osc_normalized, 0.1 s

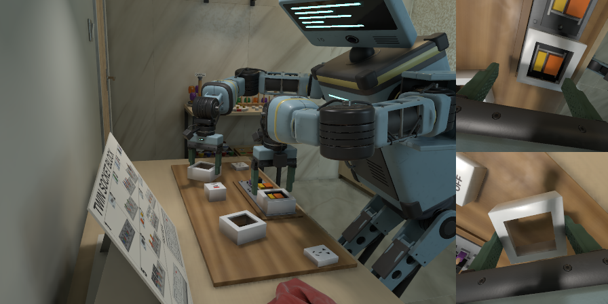R 562 -141 68, 0 0 -100, 83 -56 0, 85. L 398 104 88, 0 0 -100, -99 -14 0, 95. Base. Camera 685 1006 460, -17 -95 -28, -99 16 3

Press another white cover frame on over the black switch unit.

[-0.117, 0.033, 0.060, 0.004, -0.002, 0.146, -0.44, 0.102, 0.101, 0.005, 0.000, -0.001, 0.069, -0.73, 0.000, 0.000, 0.000]
